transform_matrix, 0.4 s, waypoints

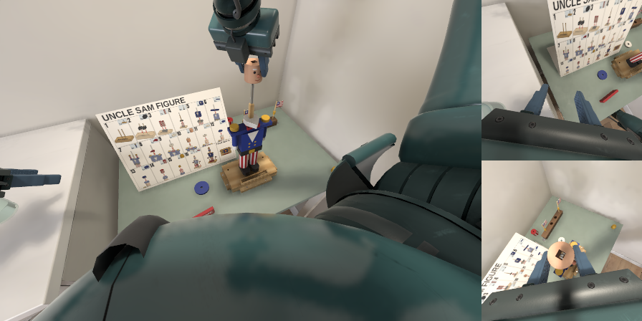R 431 -254 416, 34 -46 -82, -80 -60 1, 43. L 466 253 282, 43 -36 -83, -65 -76 -1, 52. Base. Head -29 52. Camera 95 -36 575, 54 -30 -78, -48 -88 0
right matrix: 0.499 -0.799 0.335 0.431 -0.651 -0.601 -0.463 -0.254 0.572 0.013 -0.820 0.416; gripper: 0.043
left matrix: 0.625 -0.650 0.432 0.466 -0.538 -0.760 -0.364 0.253 0.565 -0.005 -0.825 0.282; gripper: 0.052
base: 0.000 0.000 0.000
head: -0.500 0.901

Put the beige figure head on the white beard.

right matrix: 0.499 -0.799 0.336 0.432 -0.651 -0.602 -0.463 -0.253 0.571 0.012 -0.821 0.361; gripper: 0.033
left matrix: 0.625 -0.650 0.432 0.466 -0.539 -0.760 -0.364 0.253 0.565 -0.005 -0.825 0.283
